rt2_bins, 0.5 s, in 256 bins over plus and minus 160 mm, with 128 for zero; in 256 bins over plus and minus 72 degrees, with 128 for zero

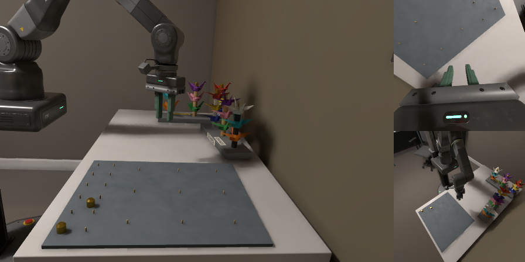R 576 -205 162, 0 0 -100, -83 55 0, 30. Base. Camera 598 -1026 381, 9 95 -31, 99 -7 7

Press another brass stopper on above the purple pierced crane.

0 80 46 109 128 128 132 186 128 128 128
